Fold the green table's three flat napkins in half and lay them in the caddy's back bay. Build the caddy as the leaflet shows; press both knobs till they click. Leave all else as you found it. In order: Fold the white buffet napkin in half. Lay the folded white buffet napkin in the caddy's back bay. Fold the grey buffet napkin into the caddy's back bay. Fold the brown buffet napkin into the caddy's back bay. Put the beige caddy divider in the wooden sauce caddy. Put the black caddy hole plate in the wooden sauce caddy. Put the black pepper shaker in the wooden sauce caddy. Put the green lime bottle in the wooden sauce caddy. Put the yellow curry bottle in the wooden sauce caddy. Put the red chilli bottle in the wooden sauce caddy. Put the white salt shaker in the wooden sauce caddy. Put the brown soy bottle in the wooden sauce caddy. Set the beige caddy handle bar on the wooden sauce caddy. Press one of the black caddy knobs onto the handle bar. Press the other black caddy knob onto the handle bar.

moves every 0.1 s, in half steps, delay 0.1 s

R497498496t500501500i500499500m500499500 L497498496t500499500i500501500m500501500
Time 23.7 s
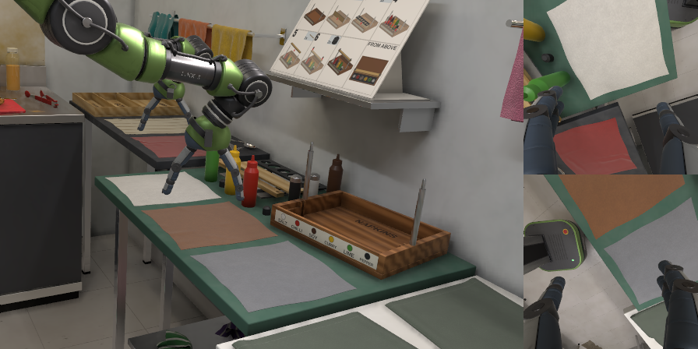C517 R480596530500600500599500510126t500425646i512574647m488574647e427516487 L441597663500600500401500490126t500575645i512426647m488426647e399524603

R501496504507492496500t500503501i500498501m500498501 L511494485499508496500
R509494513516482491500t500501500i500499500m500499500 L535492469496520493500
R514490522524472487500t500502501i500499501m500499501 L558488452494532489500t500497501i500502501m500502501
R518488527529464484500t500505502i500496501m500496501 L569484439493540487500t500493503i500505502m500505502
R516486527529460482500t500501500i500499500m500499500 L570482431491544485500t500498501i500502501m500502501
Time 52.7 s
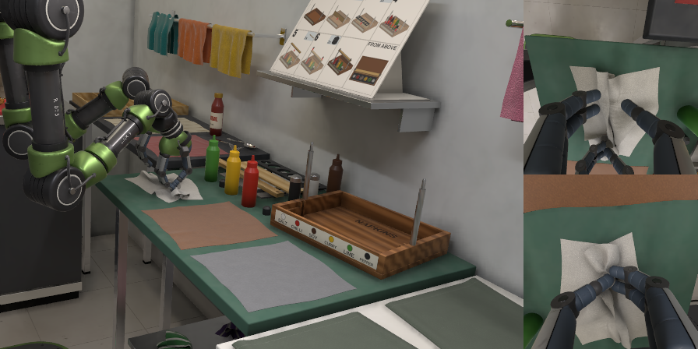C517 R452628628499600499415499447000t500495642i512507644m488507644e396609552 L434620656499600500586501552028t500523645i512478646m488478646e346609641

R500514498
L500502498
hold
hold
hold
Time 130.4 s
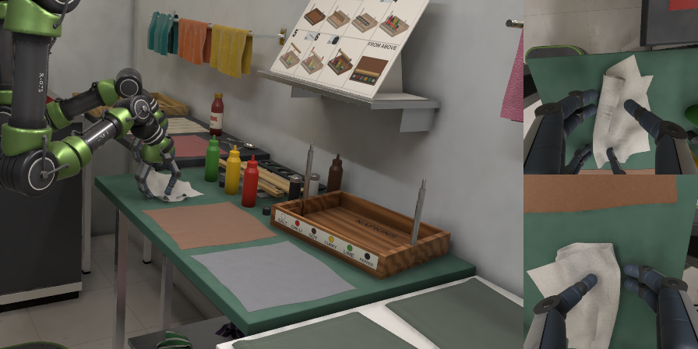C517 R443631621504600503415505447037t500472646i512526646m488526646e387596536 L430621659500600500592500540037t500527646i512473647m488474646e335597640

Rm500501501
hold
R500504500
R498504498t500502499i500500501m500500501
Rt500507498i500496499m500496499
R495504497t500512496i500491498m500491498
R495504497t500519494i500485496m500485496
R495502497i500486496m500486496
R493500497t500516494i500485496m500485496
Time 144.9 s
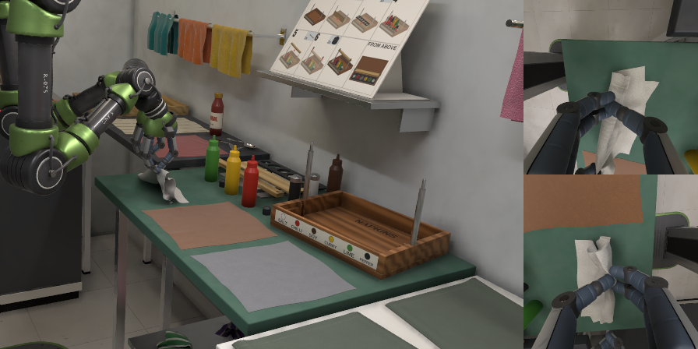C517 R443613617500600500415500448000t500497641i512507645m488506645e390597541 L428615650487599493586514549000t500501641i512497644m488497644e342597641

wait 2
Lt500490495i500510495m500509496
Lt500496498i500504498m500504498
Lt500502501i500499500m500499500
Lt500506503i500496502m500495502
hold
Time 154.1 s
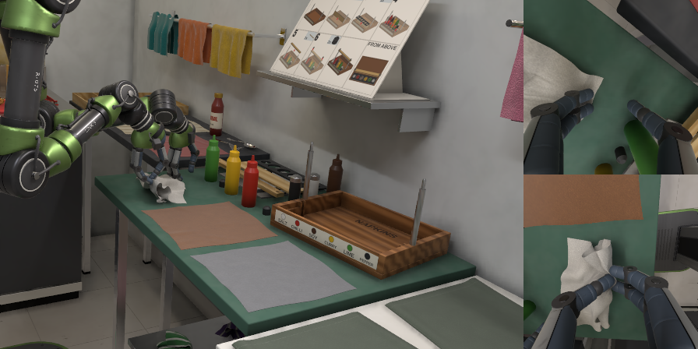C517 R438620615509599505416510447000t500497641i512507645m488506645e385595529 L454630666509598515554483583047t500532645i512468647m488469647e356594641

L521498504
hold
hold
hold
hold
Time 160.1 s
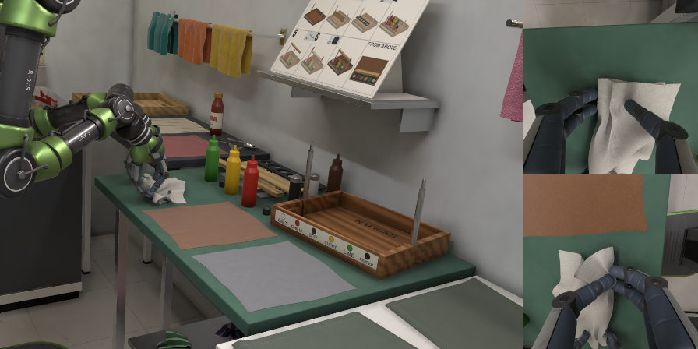C517 R440628611512599507416514448000t500497641i512507645m488506645e380593522 L429631649504600502591496542038t500528646i512473647m488473647e327597640

L498508498
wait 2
L500506500
hold
L500504500
L498504500t500497499i500501500m500501500
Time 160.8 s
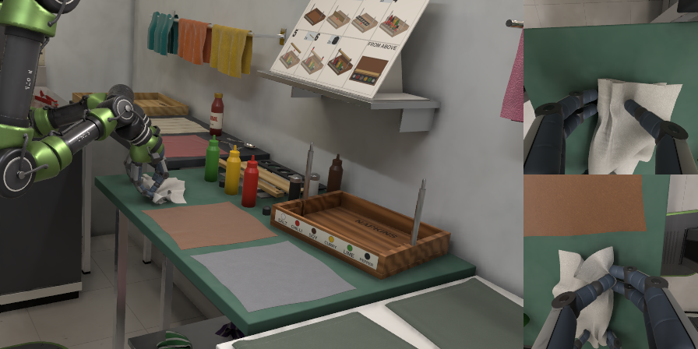C517 R440628611512599507416514448000t500497641i512507645m488506645e380593522 L429631649504600501591496541037t500528646i512474646m488474646e327597640

L496504499t500492498i500506499m500506499
Lt500485495i500511497m500511497
L493504497t500478492i500518495m500518495
L493504497t500480492i500517495m500517495
Li500513497m500513497
L493502495t500492498i500509498m500509498
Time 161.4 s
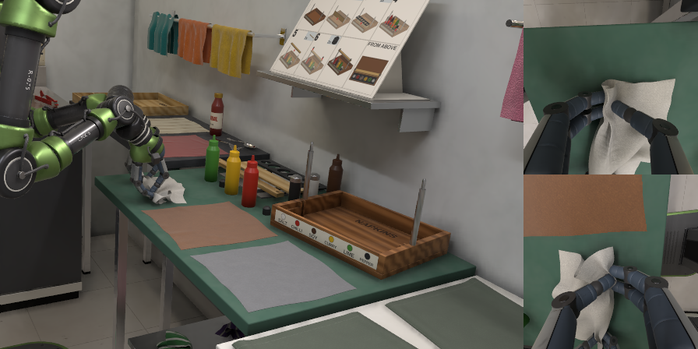C517 R440628611512599507416514448000t500497641i512507645m488506645e380593522 L428632649504600501591496542006t500509640i512487643m488487643e326597640

L493504495t500496500i500506499m500506499
L493506495t500493499i500508498m500507498
L493508497
L493508497t500490496i500510497m500510497
L493506497t500489495i500511496m500510496
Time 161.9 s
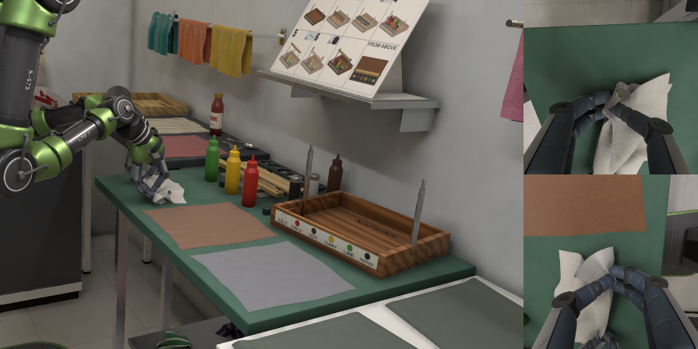C517 R440628611512599507416514448000t500497641i512507645m488506645e380593522 L427632648504600502591495542000t500505640i512492643m488492643e325596640

L491506496t500488495m500510496
L491506496i500511496m500511496
L491506496t500487494
L491506496
Li500512495m500511495
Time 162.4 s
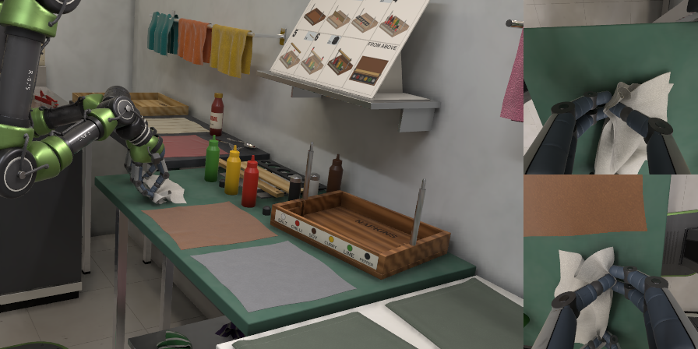C517 R440628611512599507416514448000t500497641i512507645m488506645e380593522 L427632648505600502591495541000t500506641i512493644m488494644e324596640

Lt500486493
hold
hold
R498494500 L493498497
R500488500 L493488497500496500500
R502478502 L492472500500494500500
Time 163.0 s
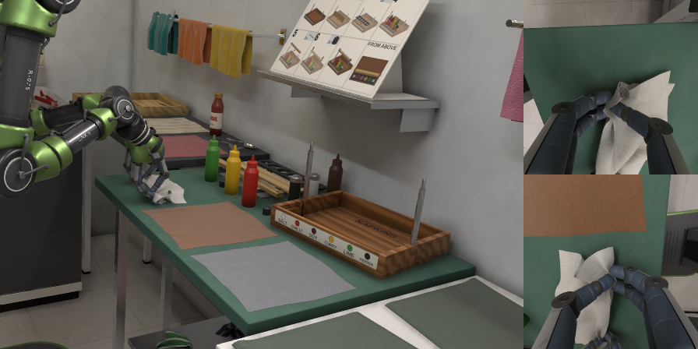C517 R440628611512599507416514448000t500497641i512507645m488506645e380593522 L426632648504600502591495541000t500506641i512493644m488494644e324596640

R507470505 L494456501500492500500
R510462508 L496446503502490500500
R515458511502500498500 L499442504502490498500
R517454513 L502444508503490495500
R520452516 L504446511505490493500
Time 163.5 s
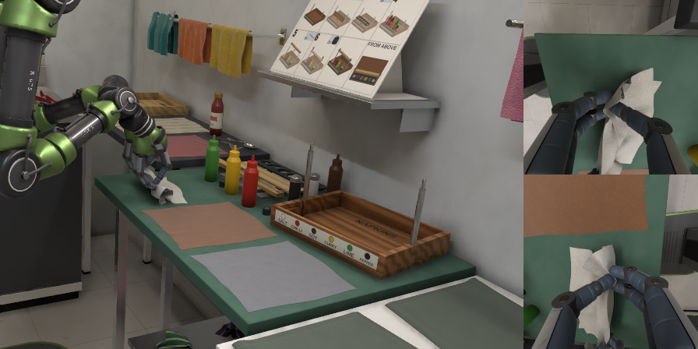C517 R442622612512599508416514448000t500497641i512507645m488506645e382594525 L426624648505600503588494547000t500505641i512493644m488494644e325596640

R522452520502500498500 L507448515506490491500
R523452522 L509450516506492491500
R525454522501500496500 L511452516506492489500
R527454521 L513452516506494489500
R526454519503500495500 L513452514506496489500
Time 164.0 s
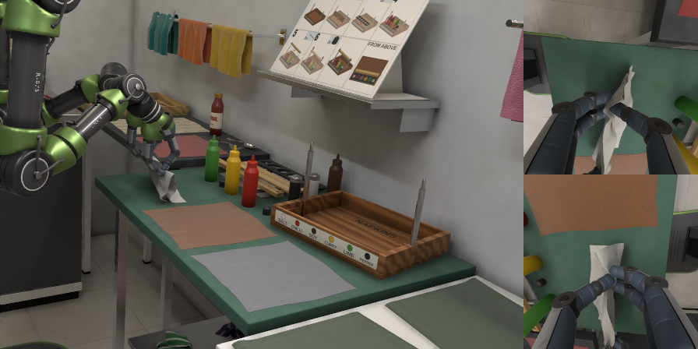C517 R446613616514599509416516448000t500497641i512507645m488506645e385596533 L428614651511599506585488551000t500505641i512493644m488494644e328597640

R526454519503500495500 L515452513506498491500
R528454519503500495500 L517454513506498491500
R528454519503500493500 L519454513506498491500
R528454517505500493500 L521454514506498491500
R528454517506500491500 L524454516508498490500
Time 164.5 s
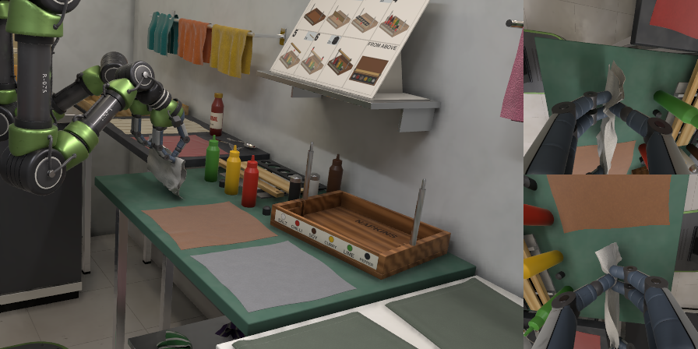C517 R452604620517598510417520448000t500497641i512507645m488506645e389597541 L431605654517598510583480552000t500505641i512493644m488494644e332597640

R528456517506500491500 L526454517508500490500
R530456518506500489500 L528456517508500488500
R530456518506500489500 L528458517506500489500
R530456518508500488500 L528458519506500489500
R528460517508500488500 L528462519506500491500t500486493
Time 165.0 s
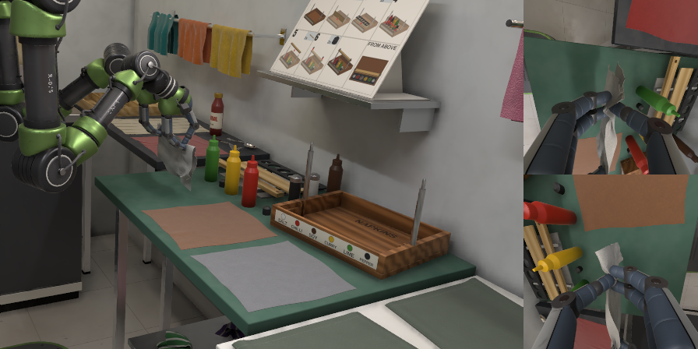C517 R458596624523596514419527449000t500497641i512507645m488506645e393597547 L437597657524596515581472551000t500505641i512493644m488494644e338597640

R524464516508500490500 L524466516505502493500
R519472513506500491500 L521474512505502495500i500513494
R512480508 L514482509503502495500m500512494
R507488505
L503494504
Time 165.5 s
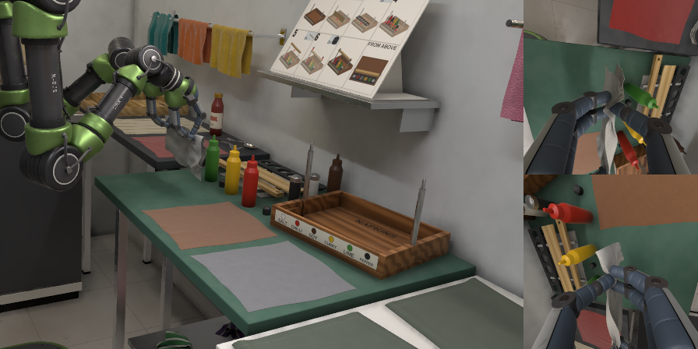C517 R463590627529594518420534450000t500497641i512507645m488506645e395597551 L442591660528594518580467550000t500505641i512493644m488493644e343596640

L500496500
hold
hold
hold
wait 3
B500496500
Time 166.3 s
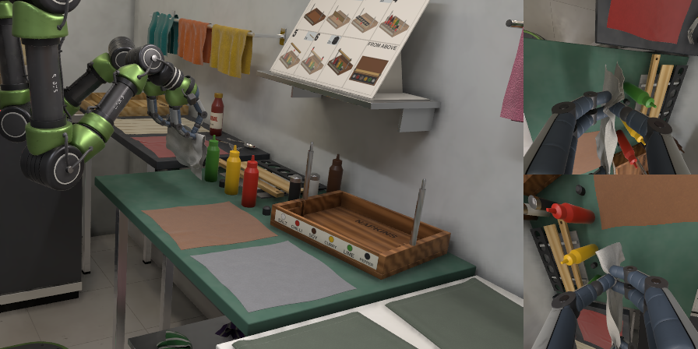C517 R463590627529594518420534450000t500497641i512507645m488506645e396597551 L442591661529594518580466550000t500505641i512493644m488493644e343596640

B500490500
B500482500
B500474500
B500466500
B500460500
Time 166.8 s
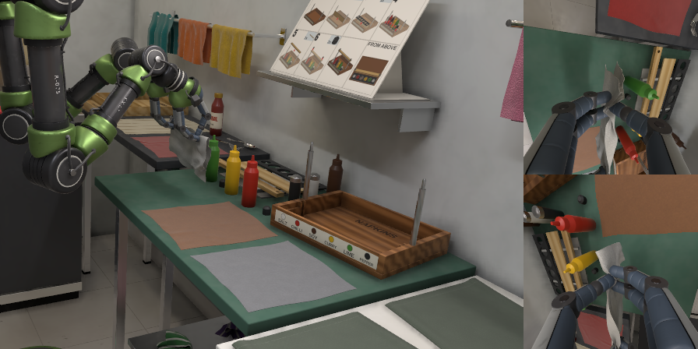C517 R467590621529594518420534450000t500497641i512507645m488506645e399597546 L446591654529594517580466550000t500505641i512493644m488493644e347596635

B501454500
B501448500
B501442500
B500437500
B500433500
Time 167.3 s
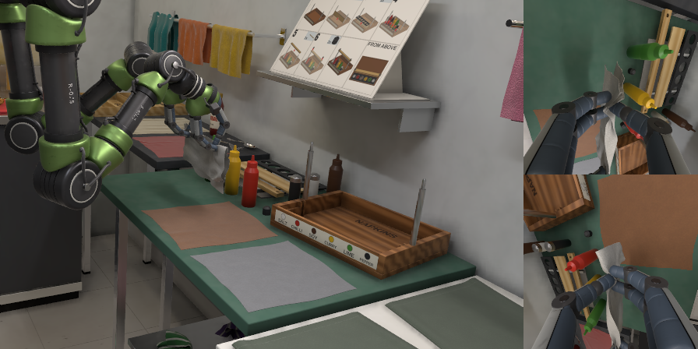C517 R481590599529594518420534450000t500497641i512507645m488506645e412597525 L460591632529594518580466550000t500505641i512493644m488493644e360596614

B500430500
B501427501
B501425501
B500424500
B500424500
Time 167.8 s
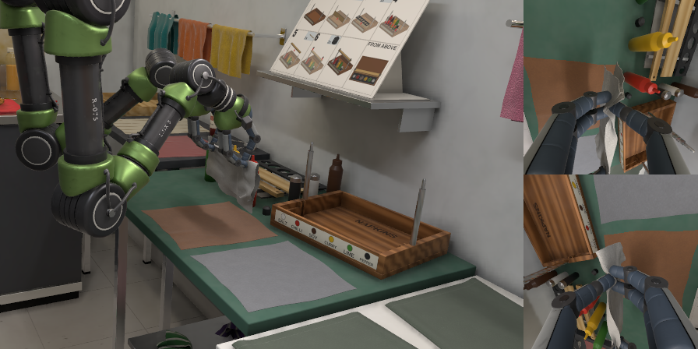C517 R501590568529594518421534450000t500497641i512507645m488506645e432597495 L480591601529594518580466550000t500505641i512493644m488493644e379596584

B500425500
B501426500
B501428500
B501431500
B500435500
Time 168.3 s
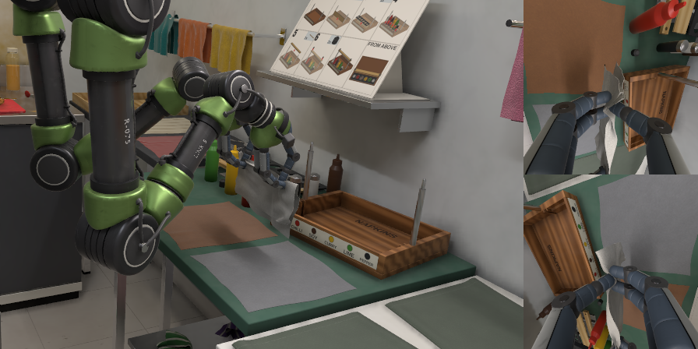C517 R521590535529594519420534450000t500497641i512507645m488506645e452597463 L500591569528594518580466550000t500505641i512493644m488493644e399596552

B500440500
B500445501
B500450500
B500456500
B501463500
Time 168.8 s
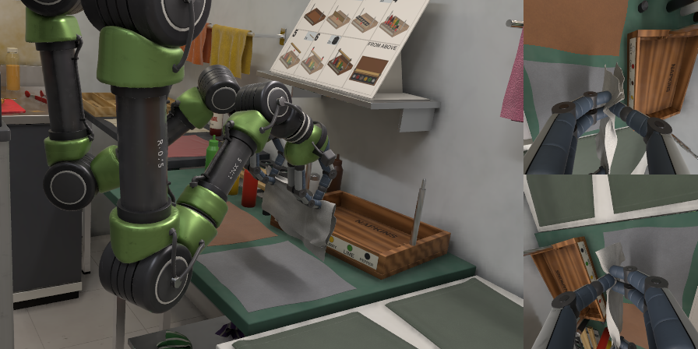C517 R537590511529594519420534450000t500497641i512507645m488506645e468597437 L515591544528594518580466550000t500505641i512493644m488493644e415596526

B501471500
B500478500
B500485500
hold
hold
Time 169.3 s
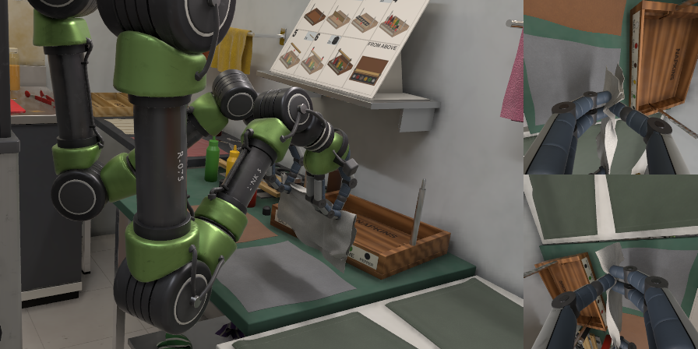C517 R543590501529594519421534450000t500497641i512507645m488506645e476597425 L522591534528594518580466550000t500505641i512493644m488493644e423596514

hold
hold
hold
hold
hold
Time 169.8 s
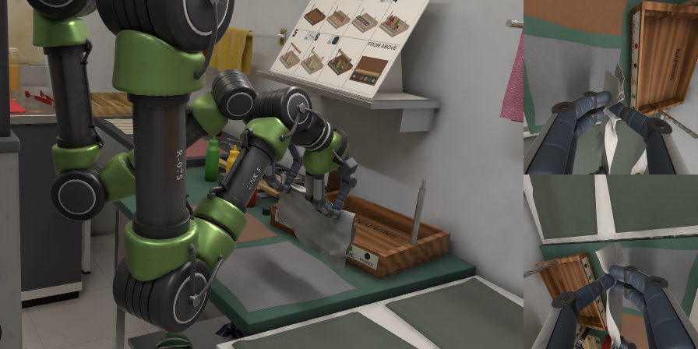C517 R543590501529594518421534450000t500497641i512507645m488506645e476597425 L522591535529594518580466550000t500505641i512493644m488493644e423596514

hold
hold
R498498513502498498500 L496498509502498498500
R501498524501496496500 L496498521505496497500
R503500544502492491500 L497496537509492494500
